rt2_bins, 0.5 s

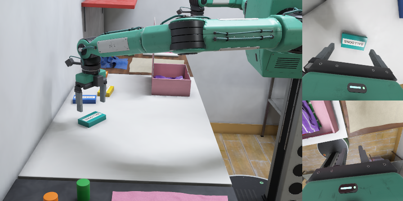R 324 -433 192, 0 0 -100, -1 -100 0, 36. L 759 203 76, 0 1 -100, -55 -83 -1, 110. Base. Camera 551 1363 570, -1 -93 -38, -100 -1 4

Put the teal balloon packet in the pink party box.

0 128 128 128 128 128 128 171 129 126 105 127 129 128 0 128 128 128
